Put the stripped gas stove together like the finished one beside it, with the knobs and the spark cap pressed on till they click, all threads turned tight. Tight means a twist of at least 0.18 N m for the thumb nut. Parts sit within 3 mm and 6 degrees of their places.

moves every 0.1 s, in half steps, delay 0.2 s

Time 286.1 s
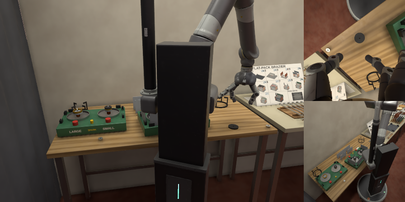C521 R634622553501600505411499545066t500454676i530624657m500543678r470623659e592471514

R597540486497496499500
R593548487497494499500
R590556490497494499500
R576560493497496499500
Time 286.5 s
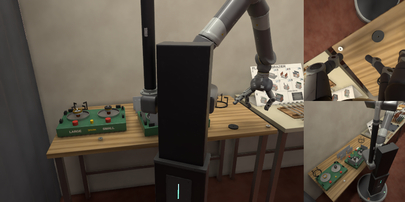C521 R653630550500600503410499543066t500454676i530624657m500543678r470623659e604479514

R556562496497496499500
R533554497497496499500
R515542501
R503526503499498498500
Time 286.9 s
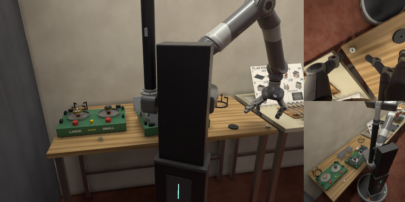C521 R668643548499600501408499539066t500454676i530624657m500543678r470623659e618494515

R498510501
hold
hold
hold
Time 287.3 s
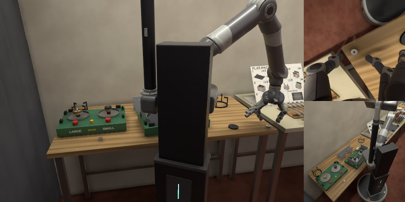C521 R669648548500600500408500538066t500454676i530624657m500543678r470623659e621499517

R500506500t500509500m500492500r500502498
R500512500t500512500m500488500
R500514500t500512500m500488500
R500514500t500504499m500494499r500502498
